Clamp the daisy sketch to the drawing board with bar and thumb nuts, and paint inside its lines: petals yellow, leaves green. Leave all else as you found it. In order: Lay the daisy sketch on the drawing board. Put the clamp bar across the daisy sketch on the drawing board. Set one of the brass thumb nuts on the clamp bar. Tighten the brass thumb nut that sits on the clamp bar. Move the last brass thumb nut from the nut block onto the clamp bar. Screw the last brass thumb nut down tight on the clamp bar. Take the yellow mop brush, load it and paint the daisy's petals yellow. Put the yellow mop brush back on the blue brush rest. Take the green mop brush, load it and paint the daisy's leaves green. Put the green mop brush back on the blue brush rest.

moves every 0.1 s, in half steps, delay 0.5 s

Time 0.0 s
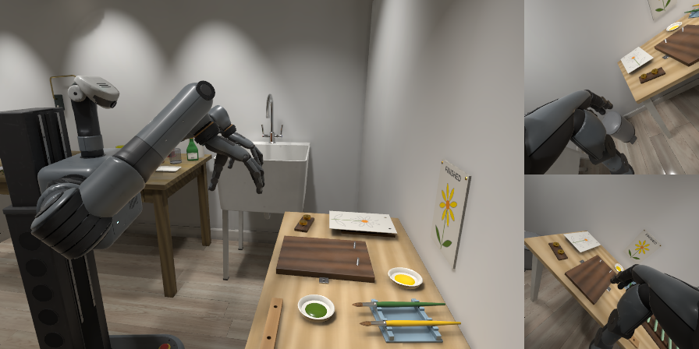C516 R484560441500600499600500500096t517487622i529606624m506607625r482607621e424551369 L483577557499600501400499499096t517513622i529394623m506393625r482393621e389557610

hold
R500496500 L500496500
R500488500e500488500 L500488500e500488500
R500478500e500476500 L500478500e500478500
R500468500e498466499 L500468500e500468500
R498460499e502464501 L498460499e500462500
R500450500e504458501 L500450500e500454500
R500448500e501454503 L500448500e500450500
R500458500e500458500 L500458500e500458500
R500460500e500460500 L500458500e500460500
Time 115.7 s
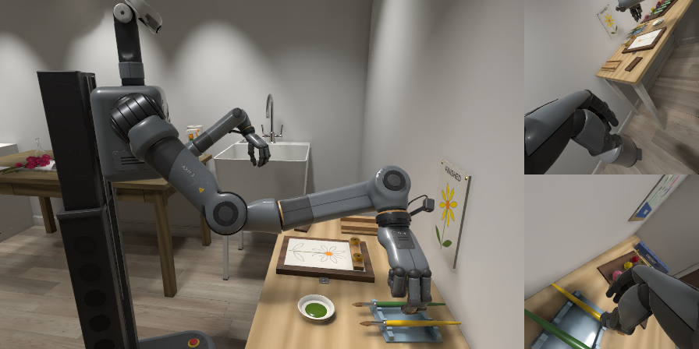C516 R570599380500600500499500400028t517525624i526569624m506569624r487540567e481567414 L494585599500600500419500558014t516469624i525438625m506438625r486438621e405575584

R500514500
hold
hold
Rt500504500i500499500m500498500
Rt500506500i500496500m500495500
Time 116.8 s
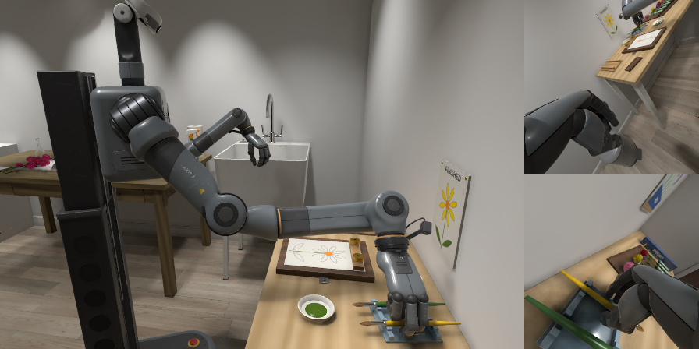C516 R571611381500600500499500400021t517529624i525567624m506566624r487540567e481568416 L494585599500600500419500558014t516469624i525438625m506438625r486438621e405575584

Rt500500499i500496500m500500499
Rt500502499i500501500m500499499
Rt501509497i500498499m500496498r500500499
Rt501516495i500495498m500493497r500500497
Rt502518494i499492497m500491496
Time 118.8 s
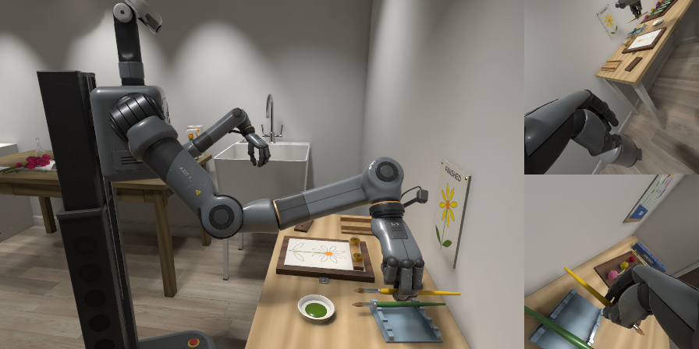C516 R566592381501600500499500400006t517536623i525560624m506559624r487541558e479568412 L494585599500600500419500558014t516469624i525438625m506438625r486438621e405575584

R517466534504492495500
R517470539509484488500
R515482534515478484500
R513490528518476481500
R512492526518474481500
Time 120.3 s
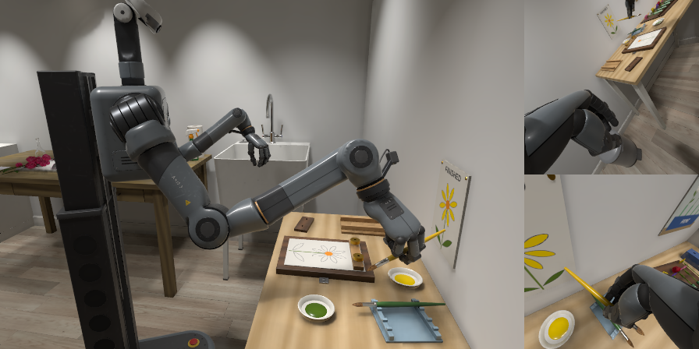C516 R574582399524592532544520412006t517536623i525560624m506559624r487542557e472574415 L494585599500600500419500558014t516469624i525438625m506438625r486438621e405575584

R514502525516476480500
R514504525516476480500
R513506527518476481500
R513506527518476481500
R514508525516476480500
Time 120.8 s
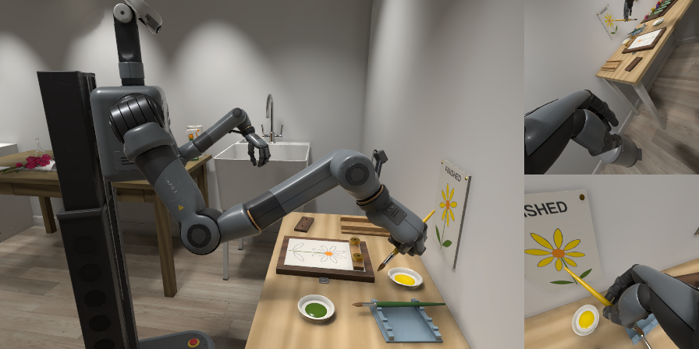C516 R579582408529579554569522431006t517536623i525560624m506559624r487542557e467578415 L494585599500600500419500558014t516469624i525438625m506438625r486438621e405575584

R514508525516474480500
R514508525515474482500
R516508525517476483500
R515510527518476481500
R517510528516476480500
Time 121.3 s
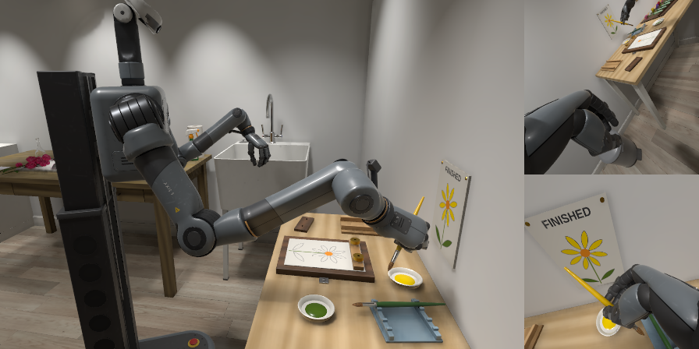C516 R583583416527564572587517453006t517536623i525560624m506559624r487542557e466579415 L494585599500600500419500558014t516469624i525438625m506438625r486438621e405575584

R518516532513478483500
R520522538511482487500
R518526537507490492500
R514524531504496495500
R508516518
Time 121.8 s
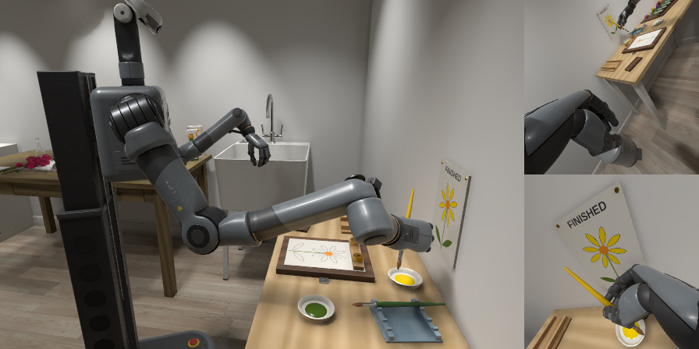C516 R586585423518549585597507475006t517536623i525560624m506559624r487542557e469577415 L494585599500600500419500558014t516469624i525438625m506438625r486438621e405575584

R502506505
hold
hold
R501512496
R503526493
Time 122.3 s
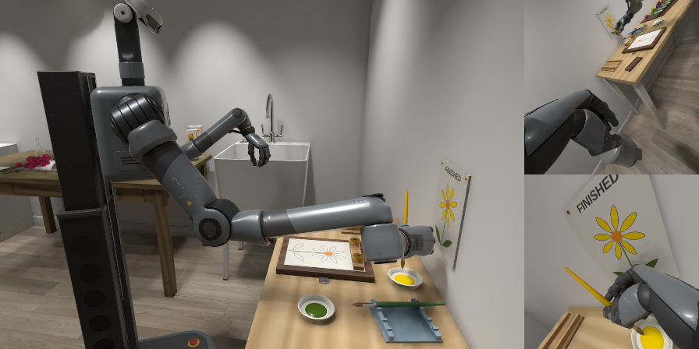C516 R591591432512541590599500487006t517536623i525560624m506559624r487542557e475573417 L495585599500600500419500558014t516469624i525438625m506438625r486438621e405575584

R504526491
R503522493
R501516496
R498512499
R498508499
hold
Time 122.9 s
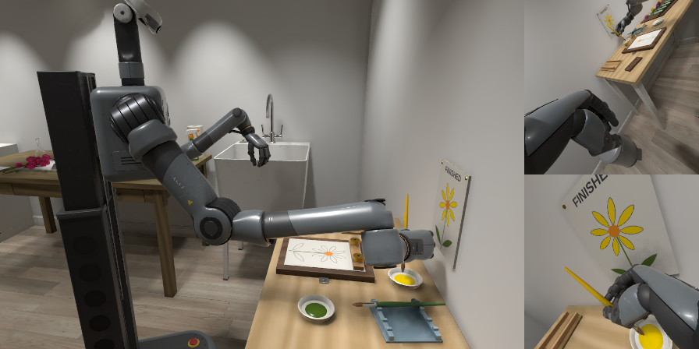C516 R591594431512541590599500487006t517536623i525560624m506559624r487542557e476572417 L494585599500600500419500558014t516469624i525438625m506438625r486438621e405575584

hold
hold
R492478503
R481454510497498501500
R469438520494488498500
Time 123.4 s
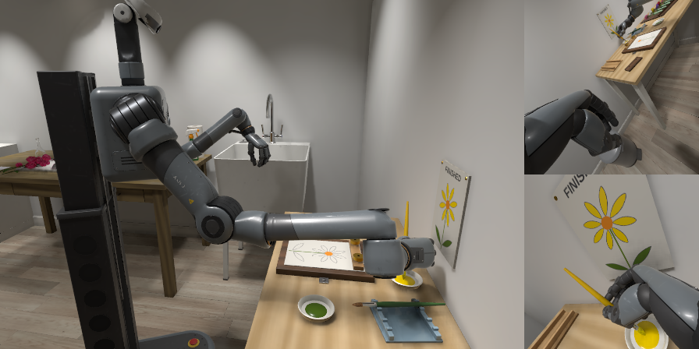C516 R591597431512541590599500487006t517536623i525560624m506558624r487542557e477572417 L494585599500600500419500558014t516469624i525438625m506438625r486438621e405575584

R455440528489480496500
R451454533485474494500
R453474533482470495500
R454484532482468495500
R454488530482466495500
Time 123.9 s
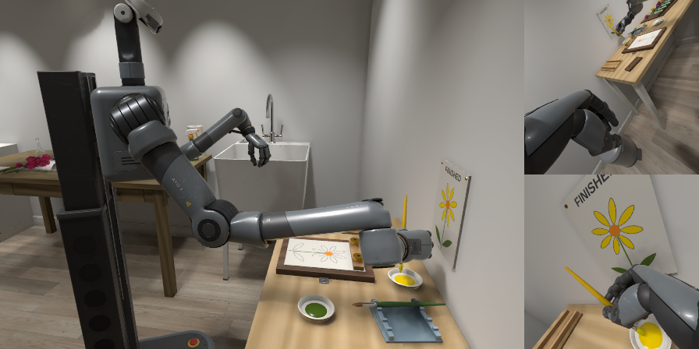C516 R589591432511543590599500488006t517536623i525560624m506558624r487542557e474574417 L495585599500600500419500558014t516469624i525438625m506438625r486438621e405575584

R454492532482466495500
R454494532483468494500
R453500533483468494500
R454504532481468495500
R454506532482468495500
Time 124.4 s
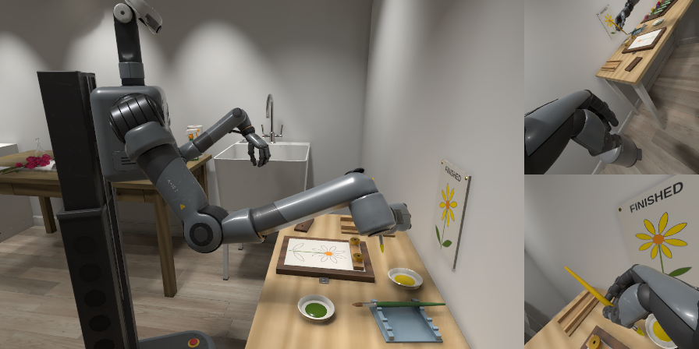C516 R574582441488558581598496518006t517536623i525560624m506558624r487542557e470576414 L495585599500600500419500558014t516469624i525438625m506438625r486438621e405575584

R451510533482468495500
R451522533484472496500t501516495i499491497m500492497r500501500
R456532532486476497500
R462538526491484496500
R471540519496492499500
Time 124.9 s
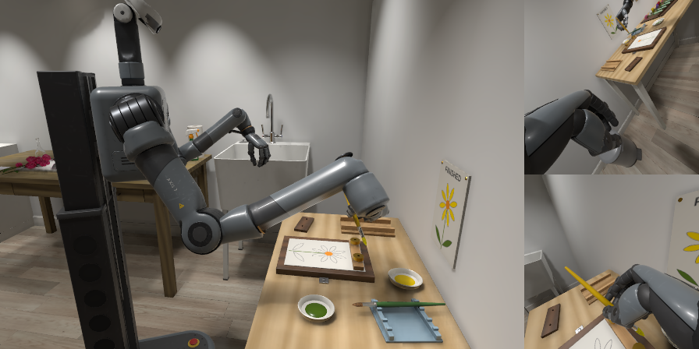C516 R560583450469572563588496547006t517536623i525560624m506558624r487542557e469576412 L494585599500600500419500558014t516469624i525438625m506438625r486438621e405575584

R478540513
R484534509500498500500
R490522505
hold
hold
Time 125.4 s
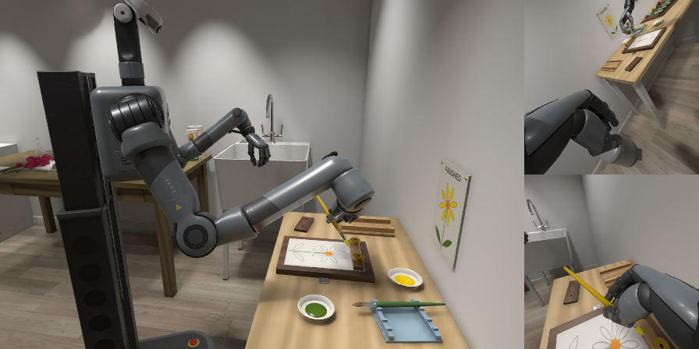C516 R549592457461579548578500563006t517536624i525560624m506559625r486543557e464579412 L494585599500600500419500558014t516469624i525438625m506438625r486438621e405575584

hold
R501508496
R502516494
R496514499
R491504507
R487500512
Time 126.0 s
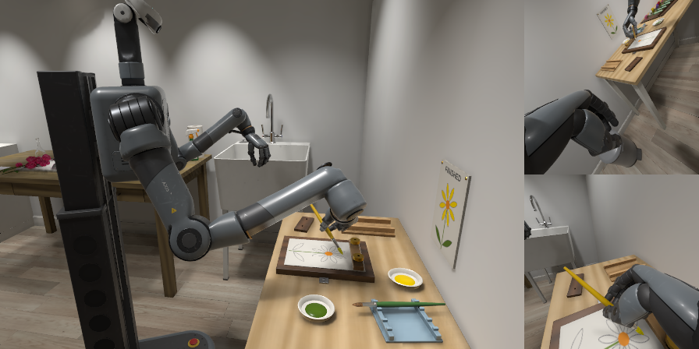C516 R546597458461579548577500564006t517536624i525560624m506559625r486543557e461580412 L494585599500600500419500558014t516469624i525438625m506438625r486438621e405575584

R485500511
R481500510
R479500509
R485500505
R496500500
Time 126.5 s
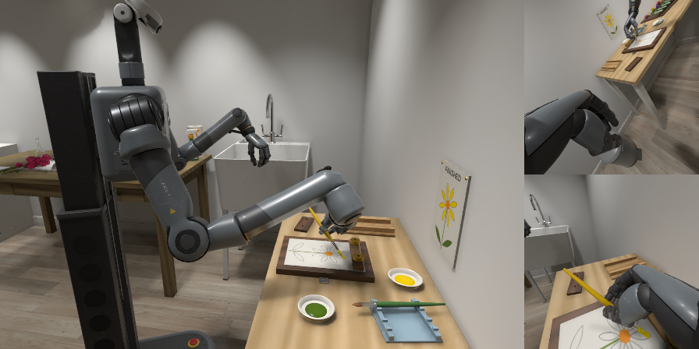C516 R545599459461579548577500563006t517536624i525560624m506559625r486543557e460581412 L494585599500600500419500558014t516469624i525438625m506438625r486438621e405575584

R507500492
R516500487
R518500486
R518500487
R515500493t503516494m500491496
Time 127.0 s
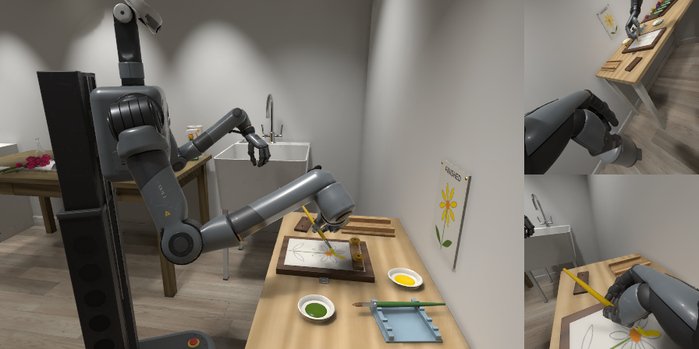C516 R541599461461579548577500564006t517536624i525560624m506559625r486543557e456582412 L494585599500600500419500558014t516469624i525438625m506438625r486438621e405575584

R512498496
R507488498
R501480496
R487482489
R473490481
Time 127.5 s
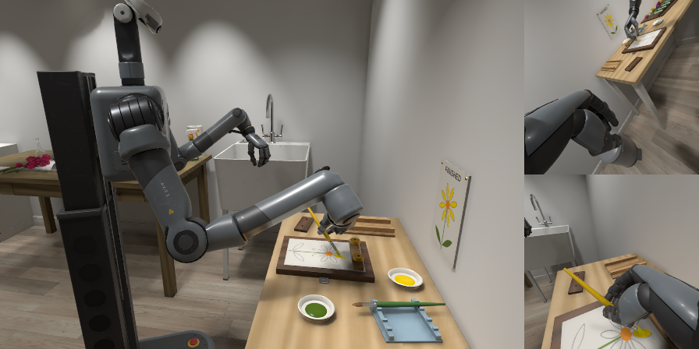C516 R546599458461579548577500564006t517536624i525560624m506558625r486543557e460581412 L494585599500600500419500558014t516469624i525438625m506438625r486438621e405575584

R468498477
R471504480
R483506489
R495504496
hold
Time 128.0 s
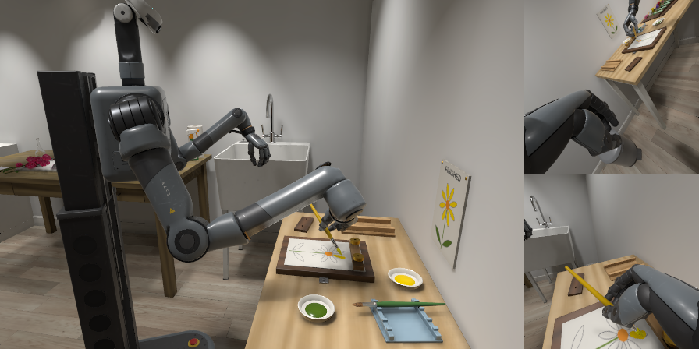C516 R545596456461579548577500563006t517536624i525560624m506558625r486543557e460580411 L495585599500600500419500558014t516469624i525438625m506438625r486438621e405575584

hold
R500500500
hold
R500502500
R501510503
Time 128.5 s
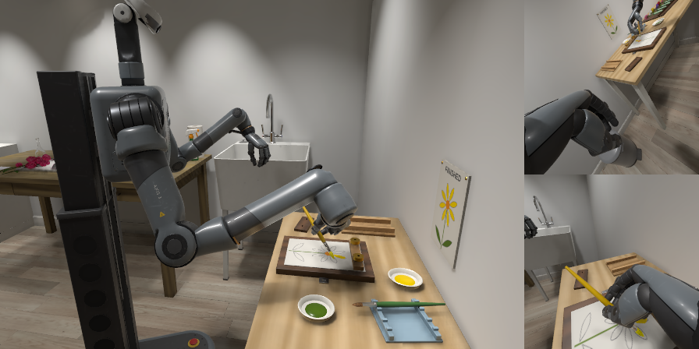C516 R540597453461579548577500564006t517536624i525560624m506558625r486543557e455582409 L495585599500600500419500558014t516469624i525438625m506438625r486438621e405575584

R502518505
R503514510
R501504513t501516495
R498500516
R497500520
R493500523
R492500521e492506514
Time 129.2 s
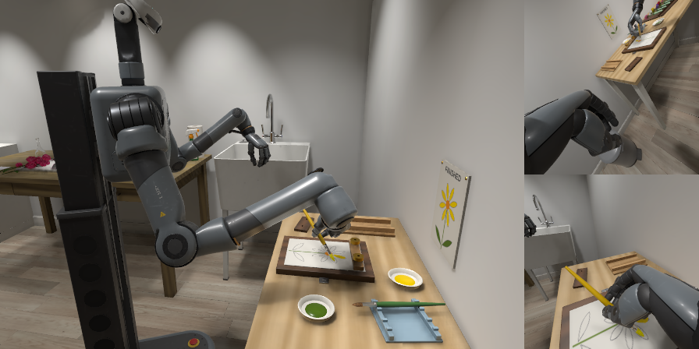C516 R540600454461579548577500564006t518536624i525560624m506558624r486543557e455582409 L494585599500600500419500558014t516469624i525438625m506438625r486438621e405575584

R493500512
R497500501
R500500489
R502500479
R502500477
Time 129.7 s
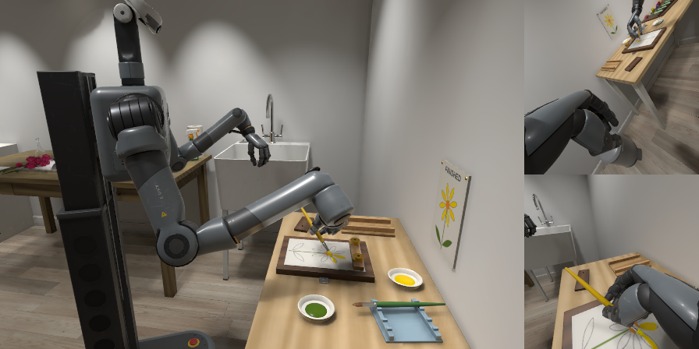C516 R539600458461579547577500564006t517536624i525560624m506558624r486543557e454583411 L494585599500600500419500558014t516469624i525438625m506438625r486438621e405575584

R503500480
R506500483
R507498488
R503488493
R499480497
